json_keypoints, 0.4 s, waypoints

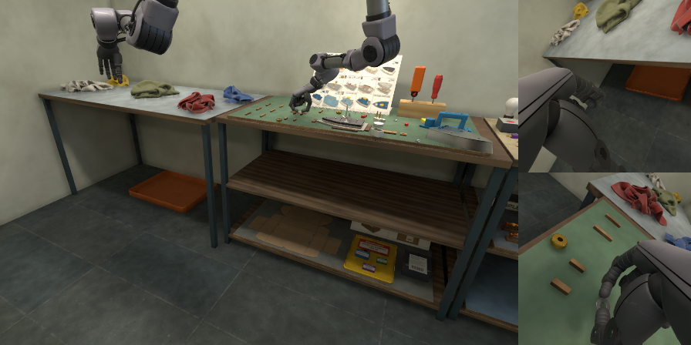R 386 -295 818, 1 3 -100, 78 62 3, 5, tips 16 31 109, 22 57 110, 5 45 64, -12 42 57, -27 39 52. L 592 425 985, 0 0 -100, -100 0 0, 96, tips 15 12 123, 26 -105 124, 5 -106 125, -16 -106 122, -40 -102 103. Base. Camera -694 491 1141, 80 -43 -43, -47 -88 1
{"right": {"points": [383.9, -299.5, 938.2, 375.7, -303.2, 817.9, 395.4, -287.6, 818.7], "thumb": [15.5, 30.6, 108.8], "index": [21.8, 57.0, 110.2], "middle": [5.0, 44.6, 64.3], "ring": [-11.7, 42.0, 57.4], "little": [-27.4, 38.7, 52.4]}, "left": {"points": [592.2, 425.0, 1104.7, 534.3, 424.9, 984.7, 650.3, 425.0, 984.7], "thumb": [15.0, 12.0, 123.1], "index": [25.9, -105.4, 124.4], "middle": [5.0, -106.2, 125.3], "ring": [-16.1, -106.3, 121.7], "little": [-39.7, -102.0, 103.2]}, "base": [0.0, 0.0, 0.000]}

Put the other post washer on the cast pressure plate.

{"right": {"points": [267.9, -399.8, 957.7, 262.6, -402.3, 837.4, 276.7, -388.2, 838.1], "thumb": [16.5, 35.5, 107.0], "index": [21.8, 52.3, 107.8], "middle": [5.0, 44.7, 64.2], "ring": [-11.4, 41.2, 57.9], "little": [-27.2, 38.8, 52.3]}, "left": {"points": [592.2, 425.1, 1104.8, 534.2, 425.1, 984.8, 650.2, 425.1, 984.8]}}
